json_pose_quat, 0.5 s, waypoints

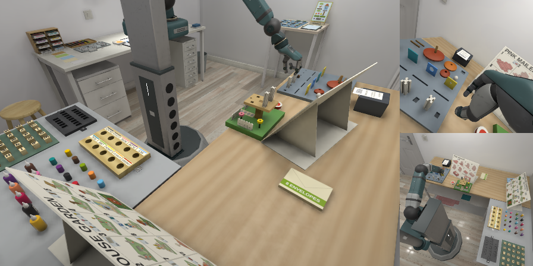R 217 -701 933, 16 -2 -99, -1 -100 2, 16, tips 15 25 125, 15 69 125, 6 43 74. Base. Camera -862 -1003 1357, 60 51 -62, 63 -77 -2
{"arm": {"position": [0.217, -0.701, 0.933], "rotation": [0.012, 0.997, -0.004, 0.078], "gripper": 0.016, "thumb": [0.015, 0.025, 0.125], "index": [0.015, 0.069, 0.125], "middle": [0.006, 0.043, 0.074]}, "base": [0.000, 0.000, 0.000]}

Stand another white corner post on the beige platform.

{"arm": {"position": [0.281, -0.693, 0.899], "rotation": [0.001, 0.994, -0.004, 0.107], "thumb": [0.015, 0.025, 0.124]}}
